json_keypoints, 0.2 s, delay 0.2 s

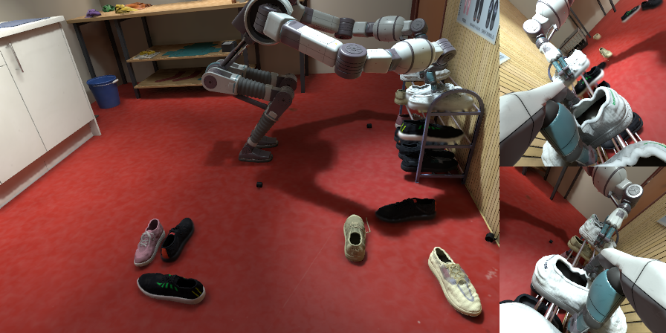R 952 -166 444, 15 1 -99, 2 100 1, 95, tips 22 0 153, 30 115 155, 6 116 154. L 964 137 445, 18 -3 -98, 2 100 -2, 88, tips 22 -3 153, 30 -112 154, 6 -112 155. Base. Camera 460 -1983 1109, -22 83 -51, 97 20 -11
{"right": {"points": [934.6, -166.6, 562.6, 951.3, -223.5, 443.4, 953.3, -108.3, 444.4], "thumb": [21.6, 0.1, 152.7], "index": [29.7, 115.5, 154.5], "middle": [5.5, 115.9, 154.1]}, "left": {"points": [942.3, 140.5, 563.1, 965.3, 191.3, 443.8, 962.8, 83.1, 446.4], "thumb": [21.6, -3.4, 153.0], "index": [30.1, -111.8, 154.4], "middle": [6.1, -112.4, 154.7]}, "base": [0.0, 0.0, 0.000]}

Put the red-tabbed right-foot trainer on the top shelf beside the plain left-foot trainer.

{"right": {"points": [934.2, -165.3, 601.2, 951.0, -223.6, 482.0, 953.0, -105.6, 483.0], "thumb": [21.6, -1.1, 152.7], "index": [29.7, 117.5, 154.5], "middle": [5.5, 117.9, 154.1]}, "left": {"points": [942.4, 141.7, 603.0, 965.5, 193.7, 483.7, 962.9, 82.9, 486.3], "thumb": [21.5, -2.0, 153.0], "index": [30.1, -113.8, 154.4], "middle": [6.1, -113.3, 154.7]}, "base": [-0.2, 0.2, 0.000]}
